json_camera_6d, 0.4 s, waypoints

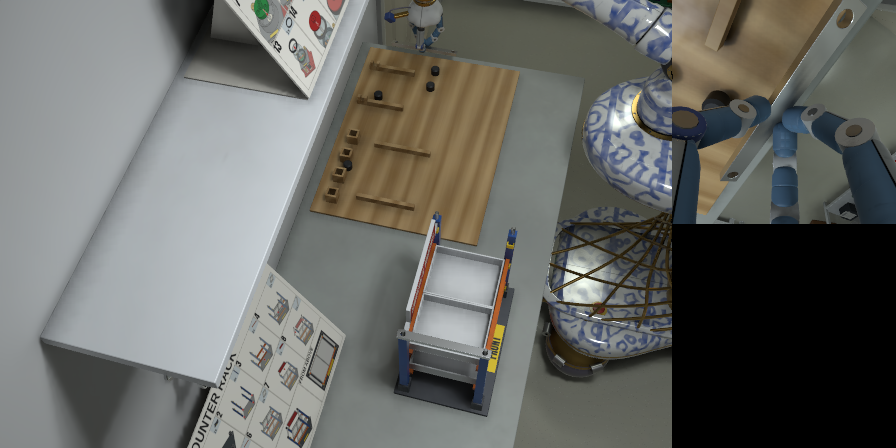R 227 -468 2214, 8 54 84, 28 -82 50, 7, tips 0 -19 145, 4 5 146, -8 5 145. Base. Camera 1684, -8 -54 -84
{"arm": {"position": [0.227, -0.468, 2.214], "rotation": [-0.958, -0.193, 0.210, 0.275, -0.820, 0.501], "gripper": 0.007, "thumb": [0.000, -0.019, 0.145], "index": [0.004, 0.005, 0.146], "middle": [-0.008, 0.005, 0.145]}, "base": [0.000, 0.000, 0.000]}

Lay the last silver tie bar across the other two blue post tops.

{"arm": {"position": [0.236, -0.416, 2.129], "rotation": [-0.991, 0.132, -0.015, -0.116, -0.806, 0.581], "gripper": 0.000, "thumb": [0.000, -0.010, 0.142], "index": [-0.007, -0.004, 0.138], "middle": [0.002, -0.002, 0.139]}, "base": [0.000, 0.000, 0.000]}
